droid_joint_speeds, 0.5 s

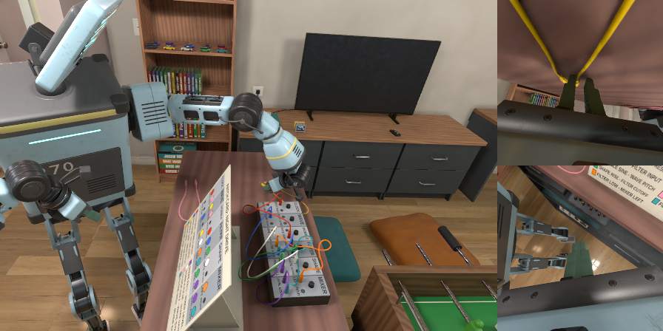R joints 99 31 -78 131 -86 69 -9, 288 9 185, -16 50 -85, 95 30 0, 0. L joints -55 136 -21 67 -22 72 151, 237 646 16, -70 -8 -71, 12 -99 -1, 15. Torso joints 470. Base. Camera 1005 -8 781, -68 48 -55, 54 84 7

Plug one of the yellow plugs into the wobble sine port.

[0.00, 0.00, 0.00, 0.00, 0.00, 0.00, 0.00, 1.00, 0.06, -0.04, -0.06, 0.09, -0.01, -0.05, 0.00, 0.86, 0.000, 0.000, 0.000, 0.000]
